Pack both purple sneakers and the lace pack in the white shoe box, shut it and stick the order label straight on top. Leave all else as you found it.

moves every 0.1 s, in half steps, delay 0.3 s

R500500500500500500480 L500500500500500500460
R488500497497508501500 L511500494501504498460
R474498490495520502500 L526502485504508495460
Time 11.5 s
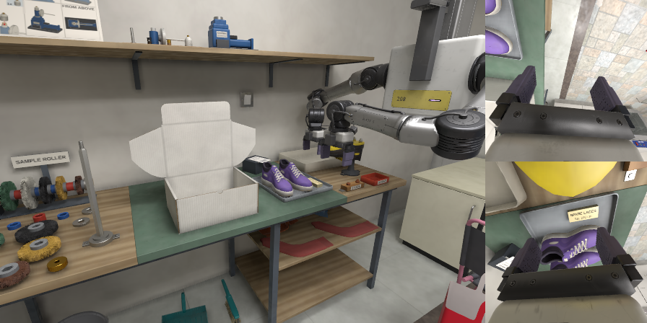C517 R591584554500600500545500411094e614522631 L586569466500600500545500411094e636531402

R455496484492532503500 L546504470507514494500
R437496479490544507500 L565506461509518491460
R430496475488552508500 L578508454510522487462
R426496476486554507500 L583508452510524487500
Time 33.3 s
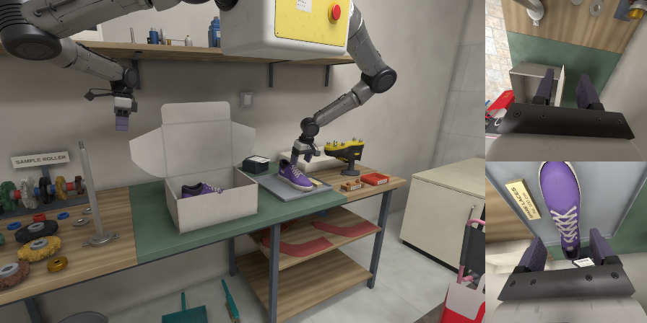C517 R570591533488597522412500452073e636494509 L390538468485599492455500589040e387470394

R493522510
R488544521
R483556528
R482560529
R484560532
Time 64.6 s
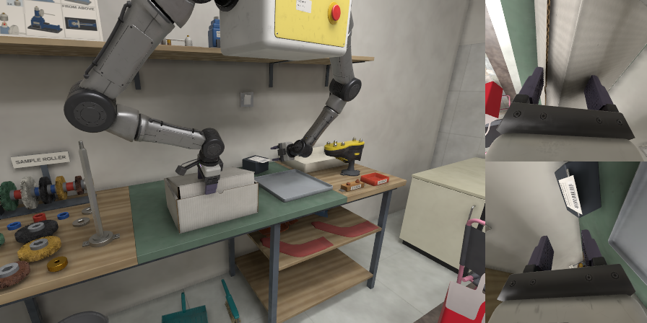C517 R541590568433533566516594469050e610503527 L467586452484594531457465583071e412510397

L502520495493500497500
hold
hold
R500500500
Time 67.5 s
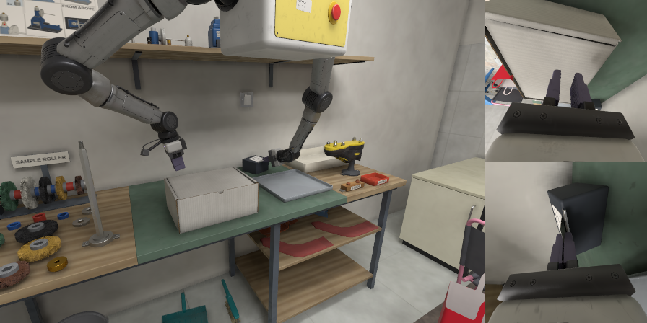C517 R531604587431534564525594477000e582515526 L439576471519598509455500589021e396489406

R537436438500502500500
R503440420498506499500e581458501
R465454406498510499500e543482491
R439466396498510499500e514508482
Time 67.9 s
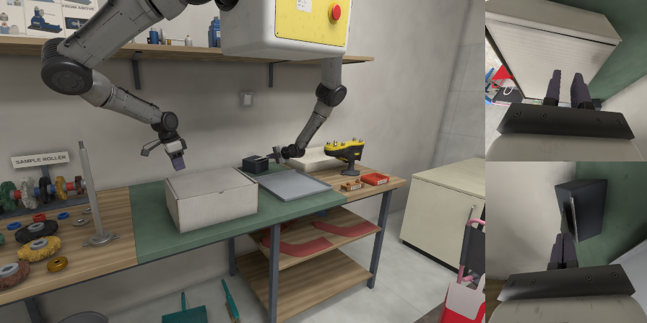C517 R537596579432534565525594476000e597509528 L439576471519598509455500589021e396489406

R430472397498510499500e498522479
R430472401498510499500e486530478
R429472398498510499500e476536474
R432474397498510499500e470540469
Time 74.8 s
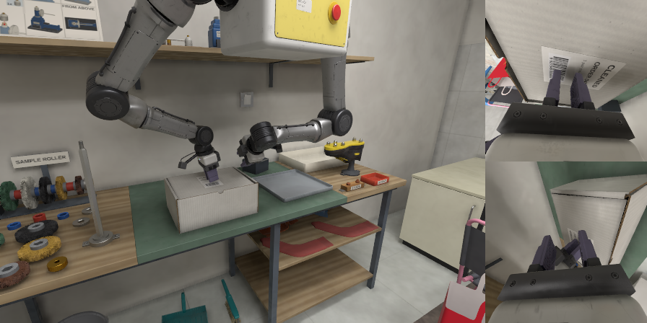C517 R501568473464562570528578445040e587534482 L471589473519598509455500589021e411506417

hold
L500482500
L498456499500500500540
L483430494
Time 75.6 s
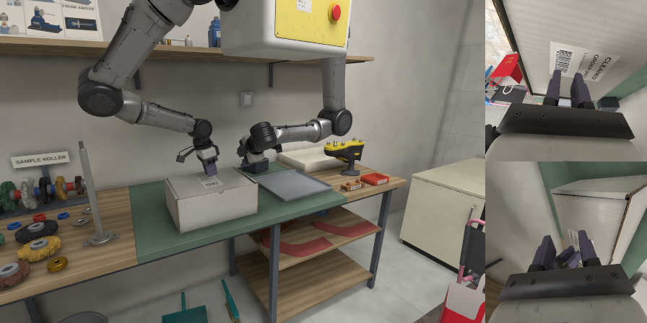C517 R501568473465562570528579445040e587534482 L469580471518598510455500589021e408503415

L461458478
L481480489
hold
hold
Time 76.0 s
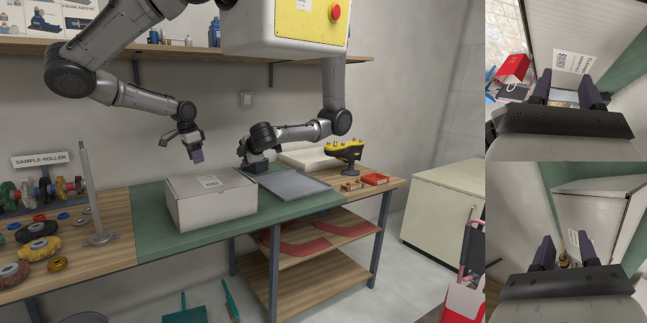C517 R500568473465562570528579445040e587534482 L457565465518598510455500589052e397491406

hold
L500500500
hold
hold
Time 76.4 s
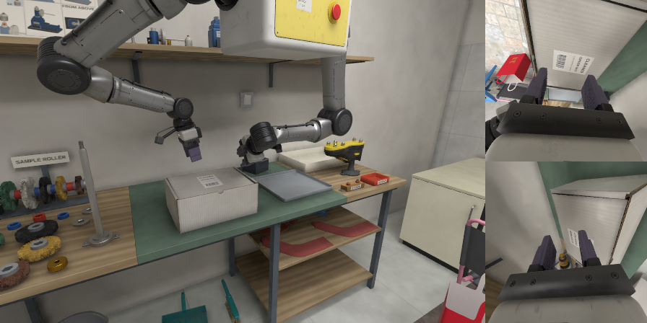C517 R500568473465562570528579445040e587534482 L455564464518598510455500589060e396488404

hold
hold
hold
hold
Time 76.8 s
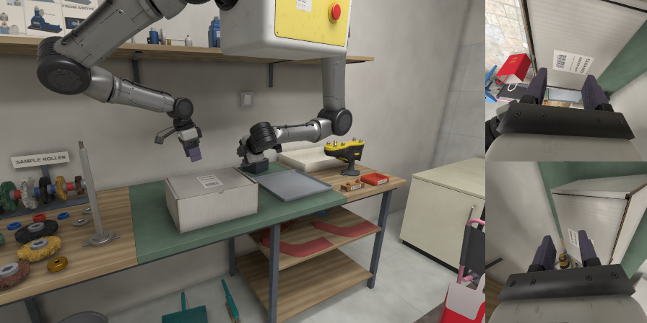C517 R500568473465562570528579445040e587534482 L455564464518598509455500589060e396488404

hold
hold
hold
hold
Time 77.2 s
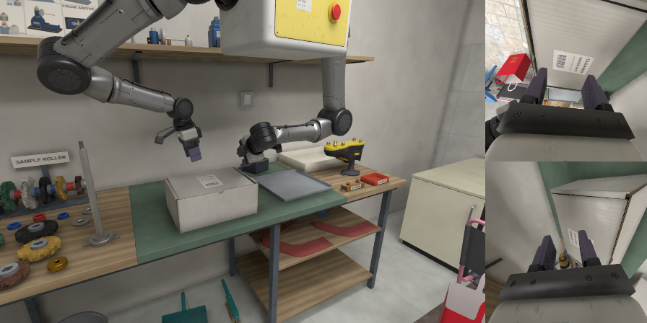C517 R500568473465562570528579445040e587534482 L455564464518598509455500589060e396488404

done
